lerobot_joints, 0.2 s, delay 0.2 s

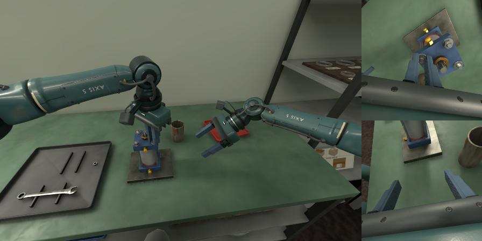R joints 71 52 -82 89 -55 58 -70, 493 -139 94, -1 77 -64, 100 0 -1, 85. L joints 93 17 -87 88 -87 94 -155, 468 27 164, 0 1 -100, 72 70 1, 13. Torso joints 408. Base. Camera 115 -11 500, 79 -10 -61, -13 -99 0
{"right_j1.pos": 71.0, "right_j2.pos": 52.1, "right_j3.pos": -81.9, "right_j4.pos": 89.0, "right_j5.pos": -54.6, "right_j6.pos": 58.1, "right_j7.pos": -70.0, "right_grip.pos": 78, "left_j1.pos": 93.4, "left_j2.pos": 17.0, "left_j3.pos": -87.5, "left_j4.pos": 87.7, "left_j5.pos": -87.0, "left_j6.pos": 94.2, "left_j7.pos": -154.9, "left_grip.pos": 11, "t1.pos": 408.1, "forward.pos": 0.0, "left.pos": 0.0, "turn_left.pos": 0.0}

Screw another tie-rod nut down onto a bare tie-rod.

{"right_j1.pos": 71.0, "right_j2.pos": 52.1, "right_j3.pos": -81.9, "right_j4.pos": 89.0, "right_j5.pos": -54.6, "right_j6.pos": 58.1, "right_j7.pos": -70.0, "right_grip.pos": 78, "left_j1.pos": 93.3, "left_j2.pos": 17.0, "left_j3.pos": -87.4, "left_j4.pos": 87.6, "left_j5.pos": -87.0, "left_j6.pos": 94.1, "left_j7.pos": -154.8, "left_grip.pos": 21, "t1.pos": 408.1, "forward.pos": 0.0, "left.pos": 0.0, "turn_left.pos": 0.0}
